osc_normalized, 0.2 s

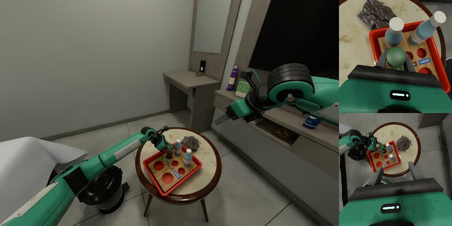R 507 -221 931, 51 25 -82, 43 -90 0, 74. L 665 -8 580, 13 -62 -77, -98 -22 1, 43. Base. Head 0 32. Camera 144 -1 1183, 85 0 -53, 0 -100 0

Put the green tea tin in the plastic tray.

[0.000, 0.000, 0.000, 0.000, 0.000, 0.000, -0.34, -0.007, 0.028, -0.048, 0.001, 0.001, -0.014, 0.40, 0.000, 0.000, 0.000, 0.000, 0.000]
